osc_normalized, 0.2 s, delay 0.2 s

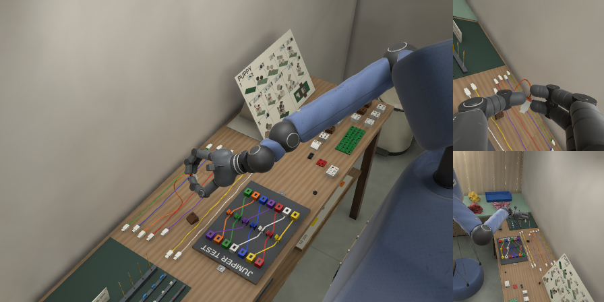R 764 -80 271, 77 34 -54, 63 -52 58, 5, tips 0 -15 159, 15 12 159, -15 14 162. Base. Camera -80 654 1445, 49 -52 -69, -73 -68 -1

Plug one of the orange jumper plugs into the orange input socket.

[-0.112, 0.005, -0.132, 0.120, -0.062, -0.030, 1.00, 0.000, 0.000, 0.000, 0.000, 0.007, -0.001, 0.000, 0.000, 0.000, 0.000, 0.000, 0.000]
